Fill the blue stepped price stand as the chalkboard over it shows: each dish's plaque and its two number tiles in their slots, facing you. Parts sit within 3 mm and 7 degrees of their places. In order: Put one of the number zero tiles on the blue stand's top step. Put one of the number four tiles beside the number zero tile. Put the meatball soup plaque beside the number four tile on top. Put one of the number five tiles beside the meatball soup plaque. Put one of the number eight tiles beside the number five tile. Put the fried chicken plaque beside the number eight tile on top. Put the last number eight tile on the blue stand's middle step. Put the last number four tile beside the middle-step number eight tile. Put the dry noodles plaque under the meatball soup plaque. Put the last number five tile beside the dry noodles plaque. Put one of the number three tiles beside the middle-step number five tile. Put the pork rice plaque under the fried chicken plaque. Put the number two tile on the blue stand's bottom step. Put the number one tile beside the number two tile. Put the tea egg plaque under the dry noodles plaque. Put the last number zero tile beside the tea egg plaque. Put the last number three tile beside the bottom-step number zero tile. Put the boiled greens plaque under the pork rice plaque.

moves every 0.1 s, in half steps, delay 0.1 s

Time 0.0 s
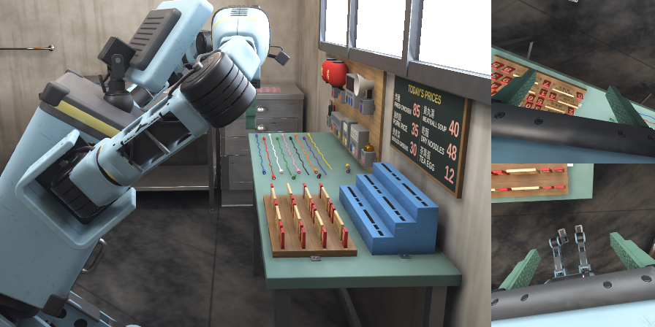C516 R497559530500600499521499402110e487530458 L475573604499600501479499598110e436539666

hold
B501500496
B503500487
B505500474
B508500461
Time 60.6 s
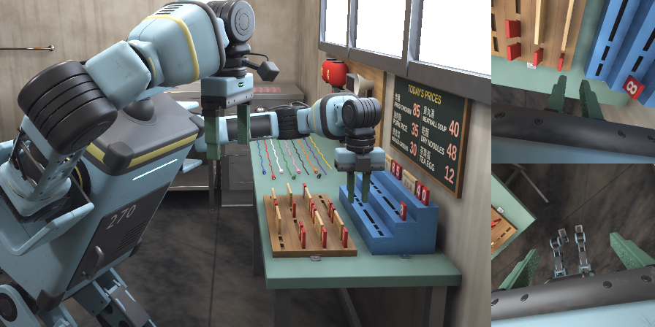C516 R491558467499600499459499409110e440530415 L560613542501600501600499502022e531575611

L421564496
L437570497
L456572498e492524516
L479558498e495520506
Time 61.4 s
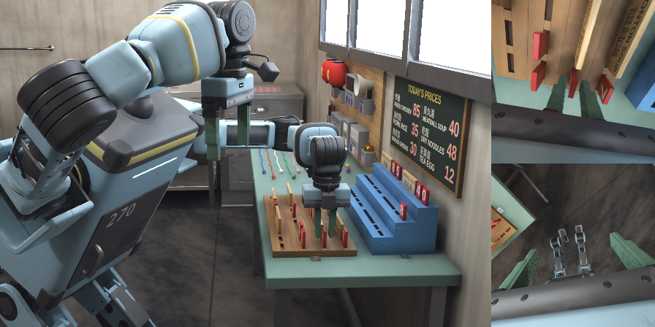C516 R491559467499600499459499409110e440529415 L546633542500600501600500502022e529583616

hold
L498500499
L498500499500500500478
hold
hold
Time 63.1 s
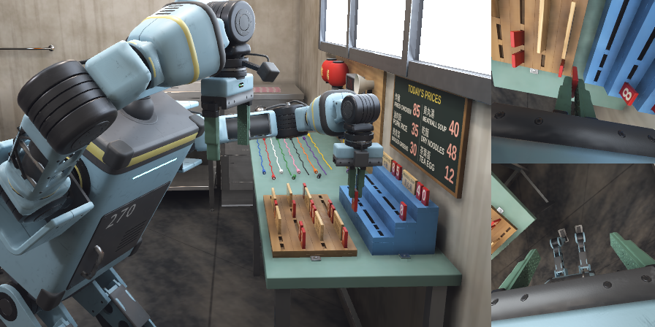C516 R491558467499600499459499409110e440529415 L570608549499600500600501502007e531572610

L600510524
L590514517
L564520510
L538516504
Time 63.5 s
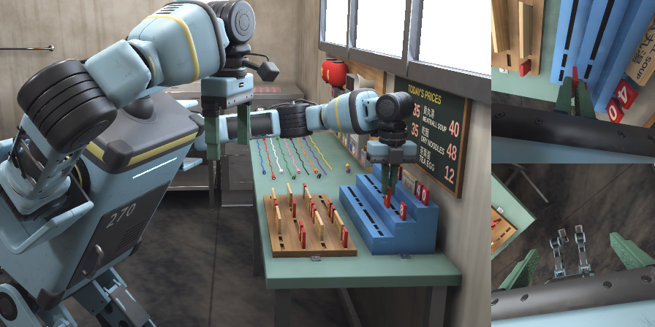C516 R491559467499600499459499409110e440529415 L591610553499600500600501502007e533571600

L519510503
hold
L500502500
hold
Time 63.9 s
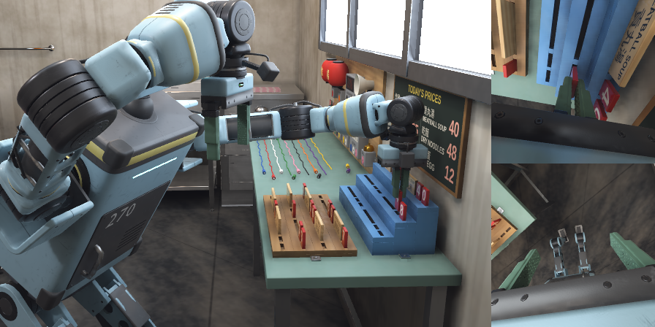C516 R491559467499600499459499409110e440529415 L594611553500600501600500502007e534571598

L500502500
L500506500
L500510500
L501510498
L501510498
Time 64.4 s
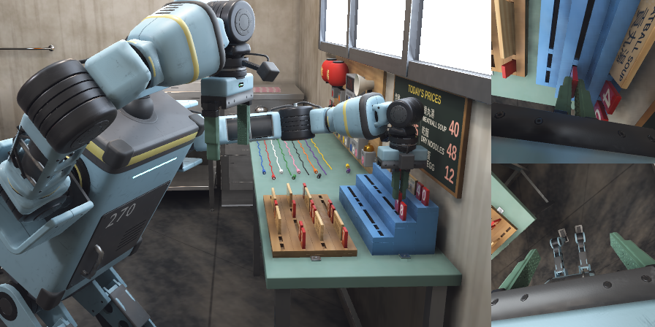C516 R491559467499600499459499409110e440529415 L594613553500600501600500502007e534572598

L500512500
L500512500
L500512500
L500512500
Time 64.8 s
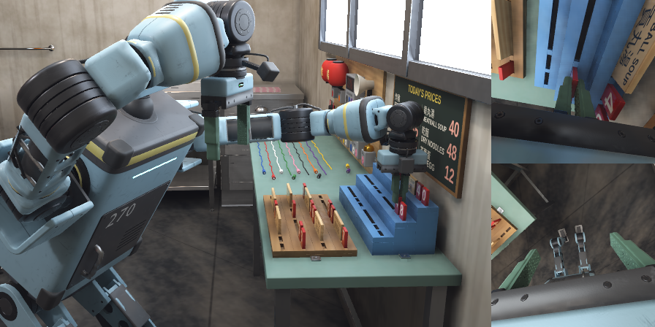C516 R491559467499600499459499409110e440529415 L594615553500600501600500502007e534573598

L500510500500500500515
hold
hold
hold
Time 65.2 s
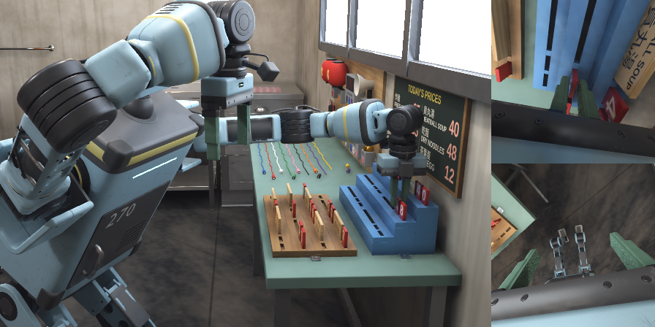C516 R491559467499600499459499409110e440529415 L594617553500600501600500502022e534574599

hold
hold
L500480500
L495458502
L470446507
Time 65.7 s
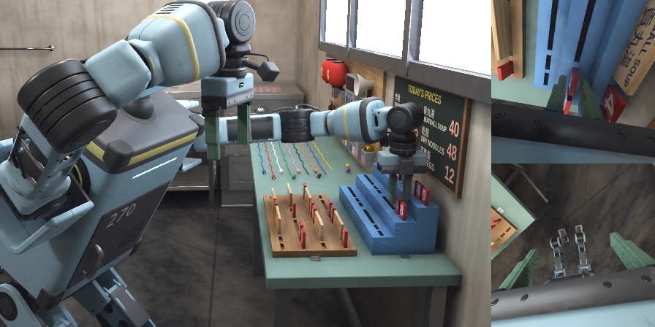C516 R491559467499600499459499409110e440529415 L594613553500600501600500502022e534572599

L441448515e485482560
L417464523e480490579
L401482526
L394498527
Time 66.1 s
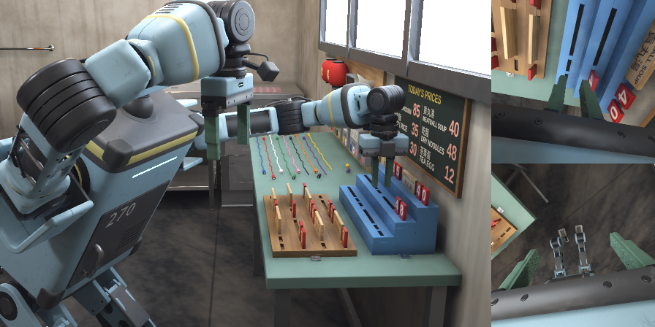C516 R491559467499600499459499409110e440529415 L580605557500600501600500502022e531570609

L392502526
L392508526
L392512526e465508565
L394518527e462502561
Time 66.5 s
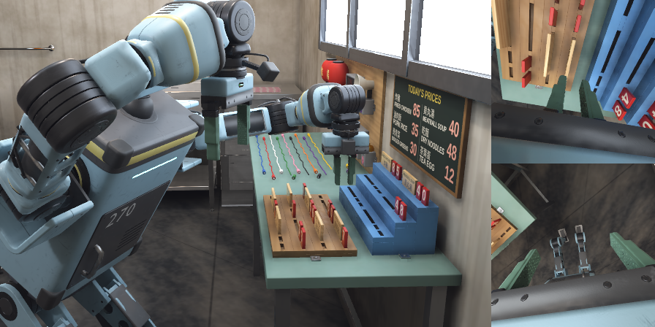C516 R491559467499600499459499409110e440529415 L555606563501600501600499502022e522573629

L394522527
L397530526
L400538525
L408552523
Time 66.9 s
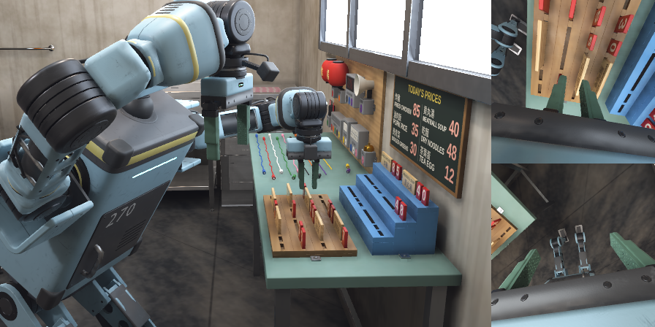C516 R491559467499600499459499409110e440529415 L533612569501600501600499502022e514574641

L420566520
L444578514
L464580509
L484562505
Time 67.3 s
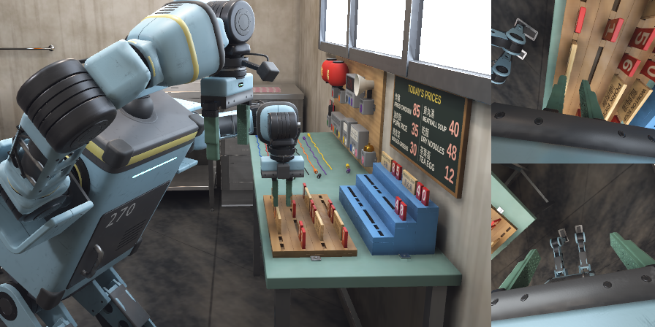C516 R491559467499600499459499409110e440529415 L520627572500600501600500502022e507579648

L495540502
L500518500
hold
hold
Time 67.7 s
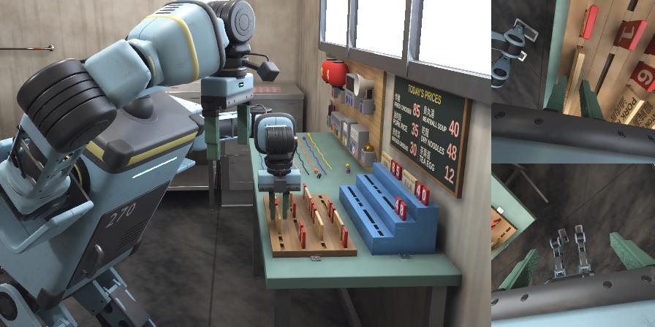C516 R491559467499600499459499409110e440529415 L519632573500600501600500502022e507580648

hold
L500500500500500500478
hold
hold
hold
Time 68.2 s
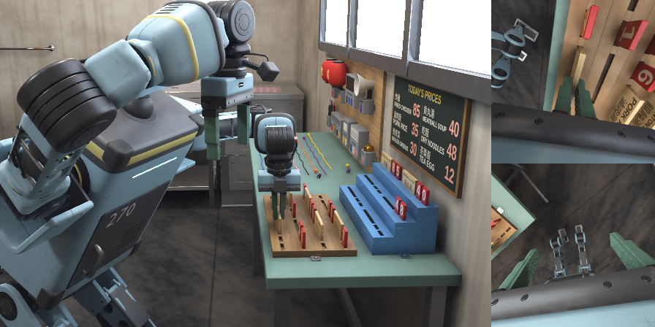C516 R491559467499600499459499409110e440529415 L519632573500600501600500502007e507580648

L500488500
L500468500
L507440499
L519416498e512472490
